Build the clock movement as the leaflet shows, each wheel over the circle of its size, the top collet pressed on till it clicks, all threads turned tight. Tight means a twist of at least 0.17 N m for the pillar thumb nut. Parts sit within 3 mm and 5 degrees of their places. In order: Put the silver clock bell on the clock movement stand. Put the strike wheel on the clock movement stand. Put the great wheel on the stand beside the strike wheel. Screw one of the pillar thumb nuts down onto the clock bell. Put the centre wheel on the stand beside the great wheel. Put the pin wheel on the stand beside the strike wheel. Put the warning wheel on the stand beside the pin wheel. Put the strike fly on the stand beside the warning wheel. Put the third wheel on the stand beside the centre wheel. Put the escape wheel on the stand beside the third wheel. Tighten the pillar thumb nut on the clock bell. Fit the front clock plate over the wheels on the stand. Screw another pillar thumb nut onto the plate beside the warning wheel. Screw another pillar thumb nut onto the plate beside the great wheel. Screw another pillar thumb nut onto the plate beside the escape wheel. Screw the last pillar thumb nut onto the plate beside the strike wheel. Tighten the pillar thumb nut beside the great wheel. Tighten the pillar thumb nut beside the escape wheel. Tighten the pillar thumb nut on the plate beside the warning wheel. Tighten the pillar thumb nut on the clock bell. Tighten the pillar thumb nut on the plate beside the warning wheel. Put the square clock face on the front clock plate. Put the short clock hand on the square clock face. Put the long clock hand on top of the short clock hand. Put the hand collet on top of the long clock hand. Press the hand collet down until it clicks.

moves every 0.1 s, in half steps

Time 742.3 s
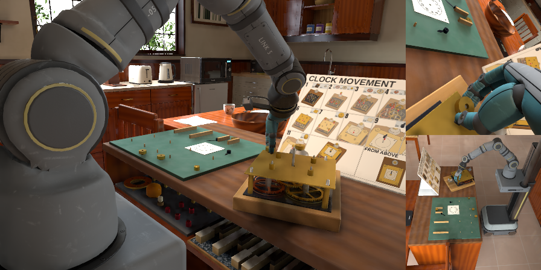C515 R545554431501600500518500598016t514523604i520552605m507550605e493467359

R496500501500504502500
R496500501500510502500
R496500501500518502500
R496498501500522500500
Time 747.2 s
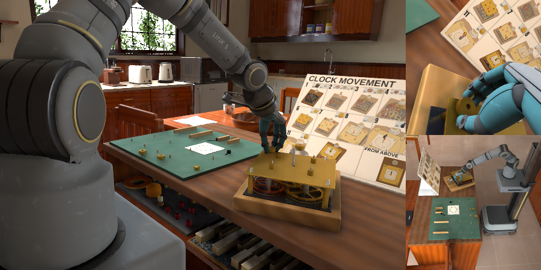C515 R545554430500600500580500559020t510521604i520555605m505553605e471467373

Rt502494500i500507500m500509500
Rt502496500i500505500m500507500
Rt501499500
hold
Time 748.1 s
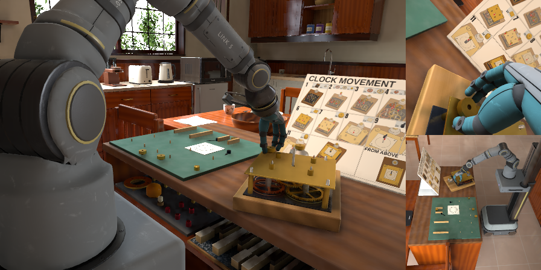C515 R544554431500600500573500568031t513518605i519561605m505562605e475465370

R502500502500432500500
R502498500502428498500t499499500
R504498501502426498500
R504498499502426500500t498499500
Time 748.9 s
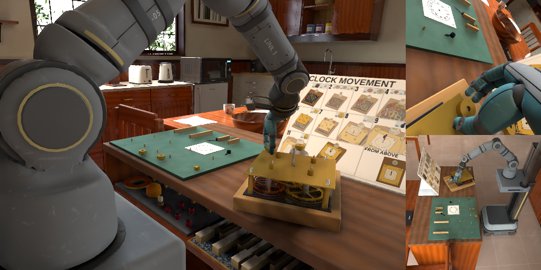C515 R544554431500600500504500600031t512518605i519561605m505562605e497469358

R502498498500428502500t501500500
R502500498500430502500
R500500500500436502500e530552518
R500500498500446500500
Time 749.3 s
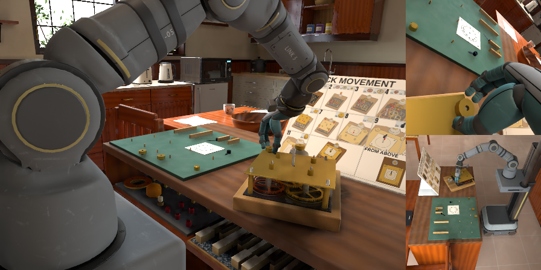C515 R544554431500600499466500594031t513518605i519561605m505562605e503476359

R500498498500464500500
R500500498500480500500
hold
hold
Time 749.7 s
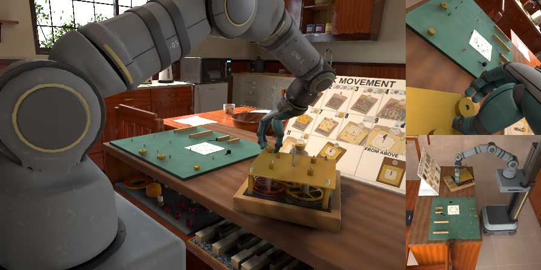C515 R544554431500600499451500587031t513518605i519561605m505562605e505480361

hold
hold
R502498498t500506500i501495500m500495500
R502498498502500500500
Ri500495500
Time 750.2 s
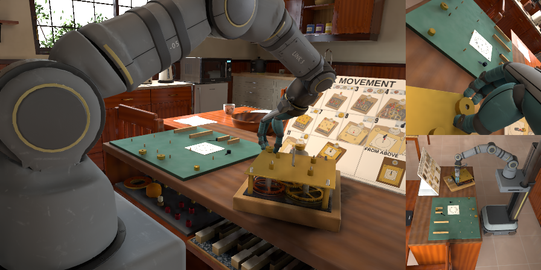C515 R545554431500600500451500587024t513520605i520557605m505558605e505481361

Rt500499500i500495500m500495500
Ri500495500m500496500
Ri500495500m500495500
Ri500494500m500495500
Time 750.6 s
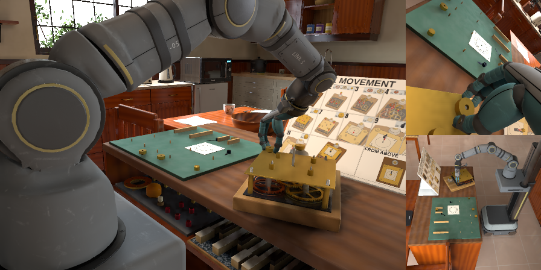C515 R544554431500600500451500587021t513519605i520553606m505553605e505480361

Ri500499499m501495500
R502500498i500500499m501495500
Rt500510498i499495499m500498499
Rt501522494i498489497m499493496
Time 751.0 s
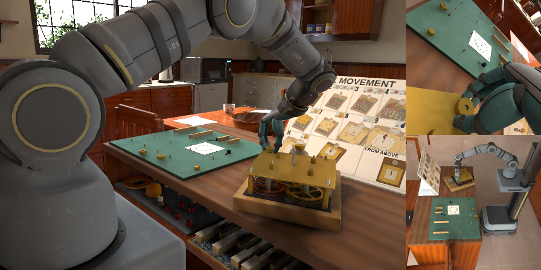C515 R545554431500600500451500587018t513520605i520552606m506551606e505481361

Rt503531488i497483494m499488493
R500500498500504500500t503524492i497486495m499489495
R500500500500508500500m499490495
R500498498500514500500
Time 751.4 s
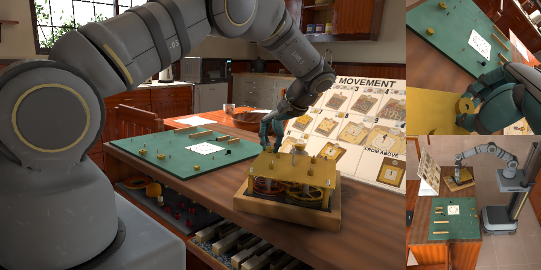C515 R545554431500600500453500588016t511522604i520551606m505550605e505480360

R500500498500520500500
R502500500500524500500t505526490i498485494m500488494
R502500500500526500500t506529488i497483493m500487493
R502500500500526500500t508532486i497482492m500485492
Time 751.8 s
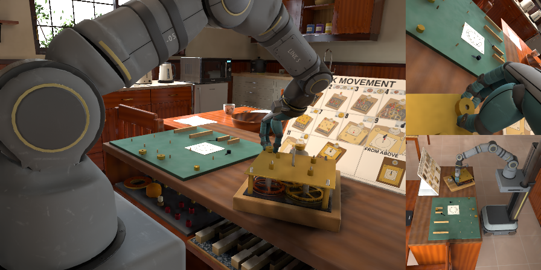C515 R545554431500600500464500593015t509523604i520550606m506550605e504477359

R500498498500526500500
R500500498500524500500
R498498498500518500500
R498498498500514500500t510531486i494484493m495484491
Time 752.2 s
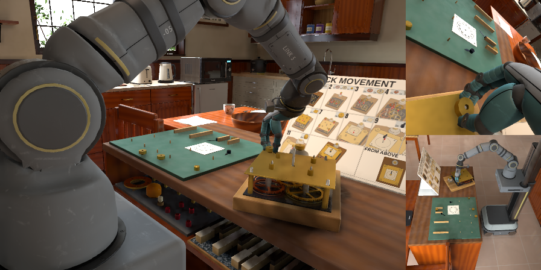C515 R545554431500600501476499597014t509523604i523549605m509551605e502474358

R498498498500510500500
R498498498500510500500t512531486m495483491
R500500498500510500500
R500498498500508500500t514531485
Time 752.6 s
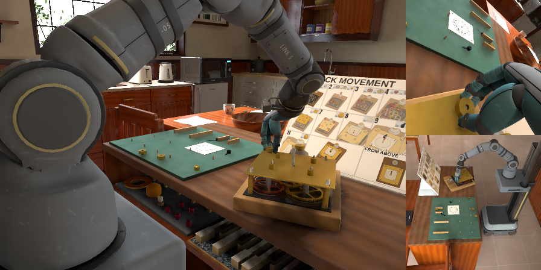C515 R545554431500600501481499598014t508524604i522550605m506551605e501473358

R500500500500508500500
R498498500500508500500i494482492m499485492
hold
R498498500500506500500t514531486i495480491m499487493
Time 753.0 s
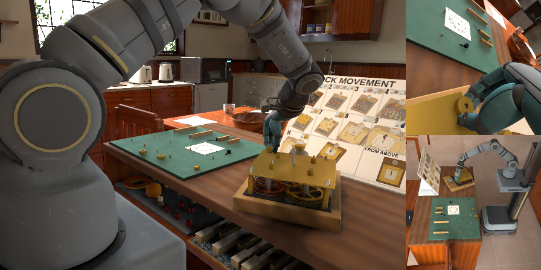C515 R546554431500600501485500599013t512524604i516552606m506547604e501472358

R496498499500506502500
R492498499t510530486m499491495
Rm500494497
R498498498500500500500
hold
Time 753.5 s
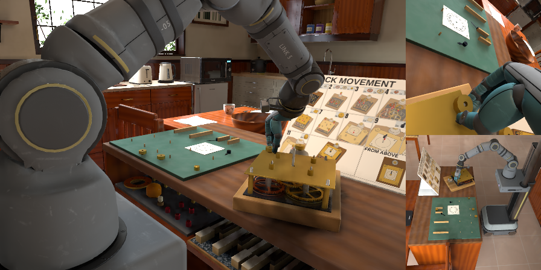C515 R546554431500600500487499599012t513524604i514552606m503545603e500472358

hold
Rt509529486i503477490m501495497
R496498499
R498498498t507529487
hold
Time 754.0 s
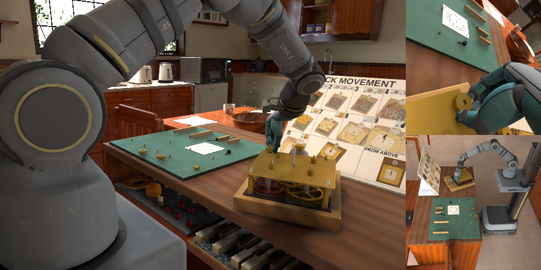C515 R546554431500600501486499599010t514525603i517553606m504543602e501472358

hold
Rm500499500
Rt505526489
Rt503513496i500488496
Rt500499500i499500500
Rt501499500i500501500m500501500
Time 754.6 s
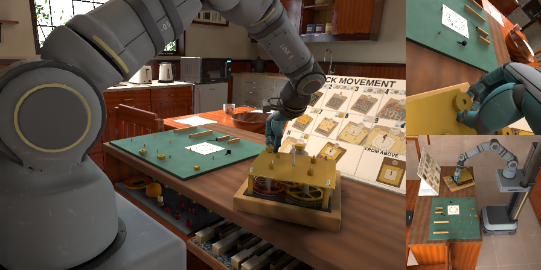C515 R546554431500600501487499599011t513525604i518555606m504541601e501472358

Rt501498500i499501500m500502500
Rt501498500i500501500m500503500
Rt501497500i500502500m500504500
Rt501492500i501507499m500516503
Rt500493501i502507499m501521504
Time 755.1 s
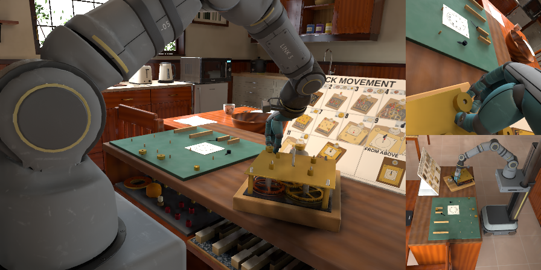C515 R546554430500600500487500599018t514522604i517558606m504545601e501472358

Rt499496501i502504499m501523504
Ri502500500m501510502
Rm500500501
hold
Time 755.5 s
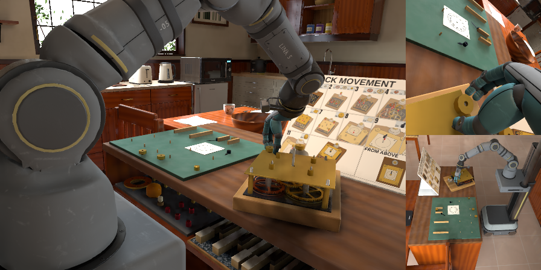C515 R546554431500600500486500599034t513517605i520562606m505565605e501472358

hold
R500500500500498500500
R498500500500486500500
R494498501500472500500
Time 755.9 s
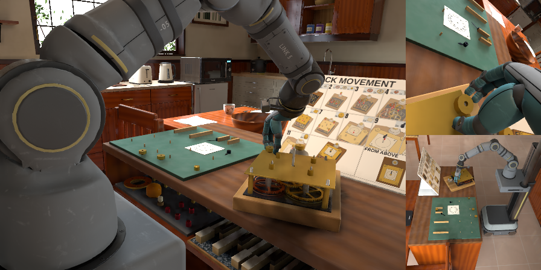C515 R546554431500600500485500599032t513517605i520561606m505562605e501472358

R492498501500462500500
R492498501500460500500
R494500499500470500500
R498500500500482500500
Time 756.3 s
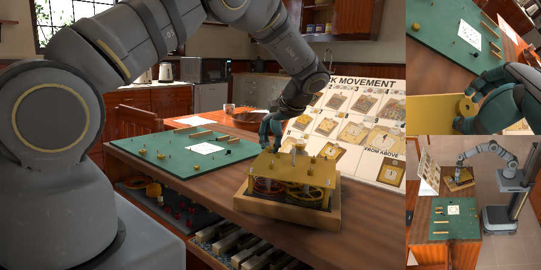C515 R544554431500600500467500595032t513517605i520561606m505562605e503476359

hold
hold
hold
hold
R502500498t500505500i500493500m500495500
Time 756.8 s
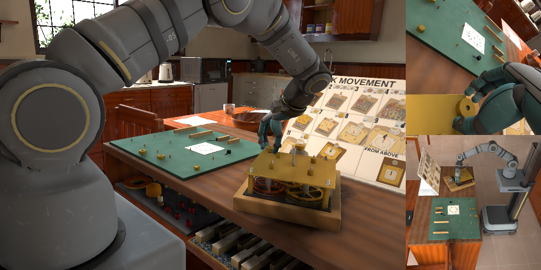C515 R544554431500600500462500593032t513518605i520561606m505561605e504477359

hold
Rt500505500i500493500m500495500
Rt500499500i500493500m500495500
Rt500499500i500493500m500495500
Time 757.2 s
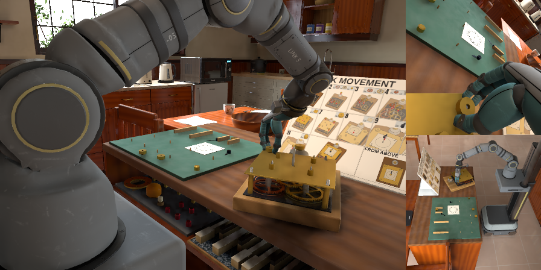C515 R545554431500600500462500593022t513520605i520553606m505555605e504477359

Ri500498500m500495500
Ri500499499m500495500
R502500498m500495500
Rt500508499i499494499m500497499
